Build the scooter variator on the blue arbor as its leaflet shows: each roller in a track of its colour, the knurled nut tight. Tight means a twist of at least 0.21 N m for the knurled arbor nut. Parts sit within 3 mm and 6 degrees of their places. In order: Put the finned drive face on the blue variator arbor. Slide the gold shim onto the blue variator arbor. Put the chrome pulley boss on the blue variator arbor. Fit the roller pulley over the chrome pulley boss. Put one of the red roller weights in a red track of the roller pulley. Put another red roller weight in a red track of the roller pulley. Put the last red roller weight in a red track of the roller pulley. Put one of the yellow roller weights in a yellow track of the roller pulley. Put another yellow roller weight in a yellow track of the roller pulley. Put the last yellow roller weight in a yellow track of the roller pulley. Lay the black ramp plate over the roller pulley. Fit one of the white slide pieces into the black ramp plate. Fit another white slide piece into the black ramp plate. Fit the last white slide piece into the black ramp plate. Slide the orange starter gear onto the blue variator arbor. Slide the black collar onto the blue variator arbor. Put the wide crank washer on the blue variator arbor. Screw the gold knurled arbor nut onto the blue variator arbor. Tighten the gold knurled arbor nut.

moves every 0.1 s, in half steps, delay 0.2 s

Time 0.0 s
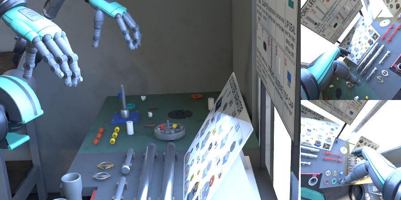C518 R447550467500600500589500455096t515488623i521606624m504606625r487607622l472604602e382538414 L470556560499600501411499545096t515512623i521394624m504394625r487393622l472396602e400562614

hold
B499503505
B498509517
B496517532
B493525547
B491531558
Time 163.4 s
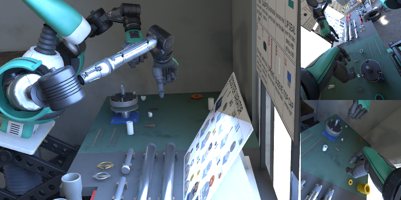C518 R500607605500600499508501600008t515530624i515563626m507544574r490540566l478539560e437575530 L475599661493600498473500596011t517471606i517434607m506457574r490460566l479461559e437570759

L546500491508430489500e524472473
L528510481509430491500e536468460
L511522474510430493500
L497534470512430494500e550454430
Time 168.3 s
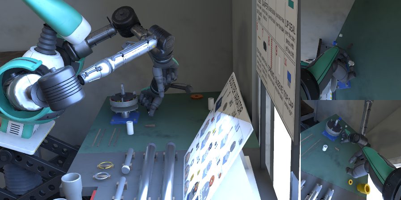C518 R500607605500600499508501600008t515530624i515563626m507544574r490540566l478539560e437575530 L485649666458591496509500400005t518469605i518439607m506457572r490460563l479461557e470564706

Lm500500497r500500497l500500498
Lm500500497l500500498
L500494500500502500500t501495497i501507497m500500497r500499497l500499498
L497474500500504500500
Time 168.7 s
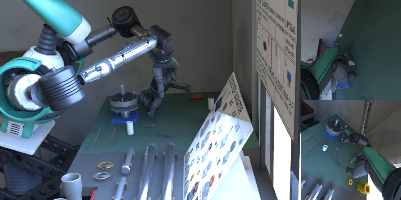C518 R500607605500600499508501600008t515530624i515563626m507544574r490540566l478539560e437575530 L485649666458591496509500400005t518468606i519440608m506456568r490460560l479460554e470564706

L494450501500506500500m500500497l500499498
L487422501500516500500m500499498r499499499
L481398499500528500500e467444511
L476382500500536500500e459436512
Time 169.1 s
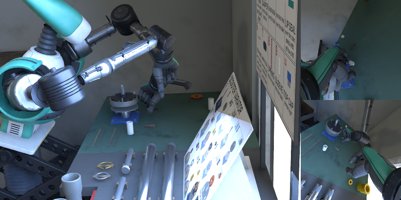C518 R500607605500600499508501600008t515530624i515563626m507544574r490540566l478539560e437575530 L484644666458591497506500400005t518468606i518440608m506456565r490459557l479459552e469562707

L477380508502540501500m500499499r500499499l500499500e456442520
L492402541502546501500e456456545
L501436570502550501500e453468565
L463468548502552501500e456474555
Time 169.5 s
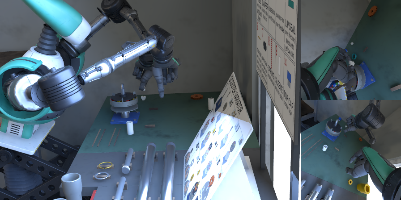C518 R500606604500600499508501600008t515530624i515563626m507544574r490540566l478539560e437575530 L480619667459591508481500402005t518468606i518440608m506455563r490458557l478459551e460549711

L413492504502552501500e465476529
L386500470503548500500e474474499
L389506460501538498500e482472477
L419530469502526501500e499484467
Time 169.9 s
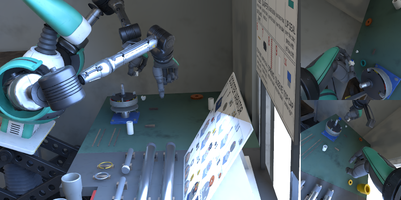C518 R500607605500600499508501600008t515530624i515563626m507544574r490540566l478539560e437575530 L472611676465591523445500416006t518468606i518440608m506455563r490458556l478458551e451543721

L452552481500514503500e513498465
L478552489498506503500
L494536495
L498516499499500502500
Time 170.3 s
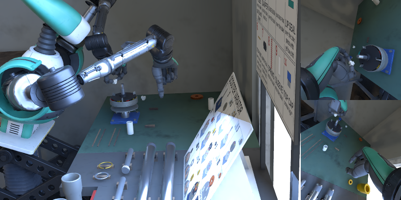C518 R500606604500600499508501600008t515530624i515563626m507544574r490540566l478539560e437575530 L454616670472591531428501430006t518468606i518440608m506455563r490458556l478458551e450539715

L499504502
hold
hold
hold
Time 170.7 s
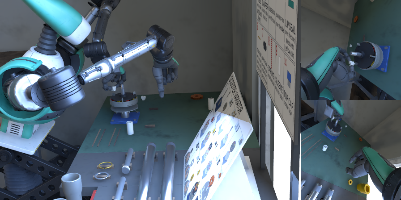C518 R500606605500600499508501600008t515530624i515563626m507544574r490540566l478539560e437575530 L453621669471591530428500431006t518468606i518440608m506455563r490458556l478458551e452540713

L500502500500494503500
L500504503502488504500
L502506504503484507500
L504508505504482508500
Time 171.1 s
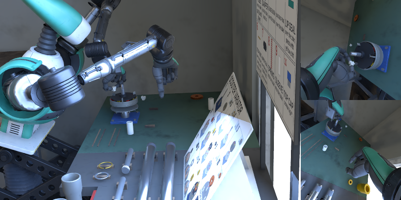C518 R500606605500600499508501600008t515530624i515563626m507544574r490540566l478539560e437575530 L453622669469590530430499429006t518468606i518440608m506455563r490458556l478458551e452540713

L502510504504484508500
L500510503502490504500
L499510502
L500510500500498500500
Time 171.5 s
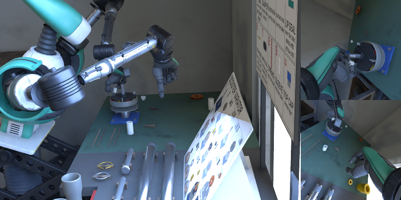C518 R500607605500600499508501600008t515530624i515563626m507544574r490540566l478539560e437575530 L454624670461588528439498421006t518468606i518440608m506455563r490458556l478458551e454542712

hold
hold
hold
L499504502
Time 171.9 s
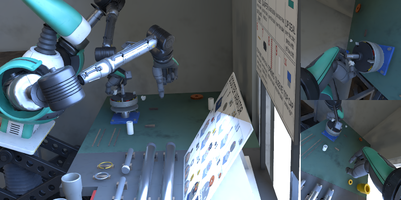C518 R500607605500600499508501600008t515530624i515563626m507544574r490540566l478539560e437575530 L454625670460587528440498420006t518468606i518440608m506455563r490458556l478458551e455543712

L497508500500500497500
L497510500496500495500
L499508502495500494500
L499506502495500494500
L500504500497500493500
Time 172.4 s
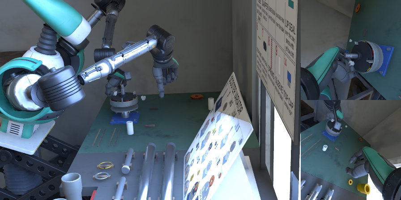C518 R500607604500600499508501600008t515530624i515563626m507544574r490540566l478539560e437575530 L453627670462588527440498420006t518468606i518440608m506455563r490458556l478458551e456543712

hold
hold
hold
hold
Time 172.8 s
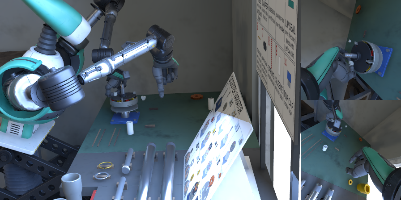C518 R500606605500600499508501600008t515530624i515563626m507544574r490540566l478539560e437575530 L454628670466591525440499420006t518468606i518440608m506455563r490458556l478458551e455543712

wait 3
Lt499496498i501505498
Lt500498499i500502499
Lt500501500i500499500
Li500499500
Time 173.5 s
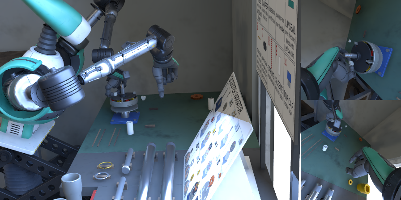C518 R500607605500600499508501600008t515530624i515563626m507544574r490540566l478539560e437575530 L454628670466591525440499420006t518468606i518439608m506455563r490458556l478458551e455543712

Lt500503500i500498500
Lt501503501i500498500
Lt500503500i499498500
Li499498501
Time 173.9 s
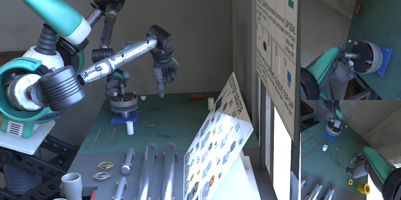C518 R500607605500600499508501600008t515530624i515563626m507544574r490540566l478539560e437575530 L454628670466591525440499420009t518470606i518438607m506455563r490458556l478458551e455543712

hold
L499484502i500498501
L496464502t500502500i500497500
L497442505498504499500t500501500i500497500m500501502r500501502l500501501
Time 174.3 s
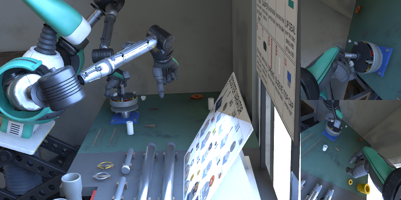C518 R500607604500600499508501600008t515530624i515563626m507544574r490540566l478539560e437575530 L454627670465591525440499420012t518472606i518436608m506455563r490458556l478458551e455543712

L501428506498510499500i500499500m500502506r500501504l500502503
L538438495495530497500t500499500m500502507l501502506e477490528
L587458479492552494500m500501507r500501506l500501504e494504523
L613470470490562493500m500500505l500500502e507516525
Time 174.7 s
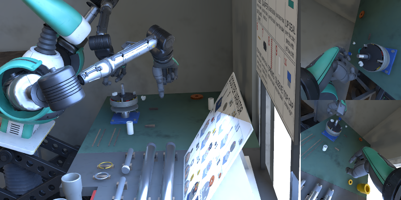C518 R500606605500600499508501600008t515530624i515563626m507544574r490540566l478539560e437575530 L455615671468591525435498424013t518473606i518433608m506456567r490459559l478460553e450540718

L619478467489564492500m500499504r500501505l500500502e511524530
L621482469487566491500r500500502e510528534
L620488470486568492500r500500502e520546541
L620492470486568495500t499500500l501500501e527560544
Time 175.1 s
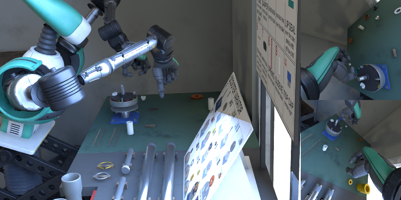C518 R500607604500600499508501600008t515530624i515563626m507544574r490540566l478539560e437575530 L479609665484595528408496461012t518473606i518434608m506456573r490460565l478460557e450543723

L623502470485568497500e525560540
L621514471484568498500e521558532
L617524474484568498500l500501501e521558525
L614544476484568501500e528566515
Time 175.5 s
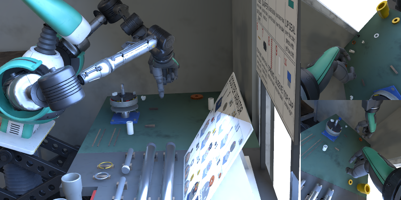C518 R500606605500600499508501600008t515530624i515563626m507544574r490540566l478539560e437575530 L506608658498598522401496511012t517472606i518434608m506456574r490460566l479460559e455554731

L609556475483568503500e534568500
L602572477485568504500e539576486
L597580478487566505500e543580472
L583574481488556506500
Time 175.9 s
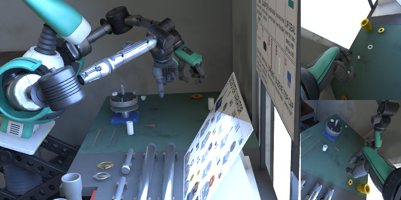C518 R500607605500600499508501600008t515530624i515563626m507544574r490540566l478539560e437575530 L530618652503599510418497558012t517472606i518434608m506456574r490460566l478461560e462567733

L566564483489546505500
L545548488492534501500
L529530494494520501500
L512514497497510500500
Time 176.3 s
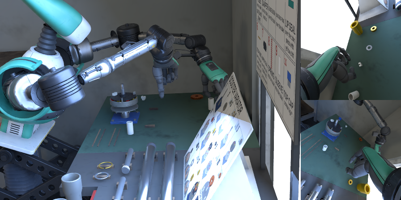C518 R500607605500600499508501600008t515530624i515563626m507544574r490540566l478539560e437575530 L546633648500600502447499585012t517472606i518434608m506456574r490460566l478461560e471583724

hold
hold
L500500500
hold
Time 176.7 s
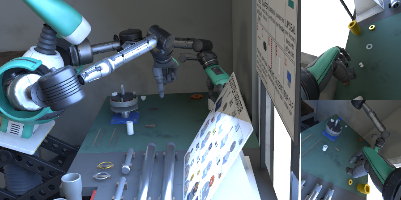C518 R500606605500600499508501600008t515530624i515563626m507544574r490540566l478539560e437575530 L549636647500600500453500588012t517472606i518434608m506456574r490460566l478461560e473587720

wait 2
L492518497
L485540494500498500500
L482552494
L482552494500498500500e497512510
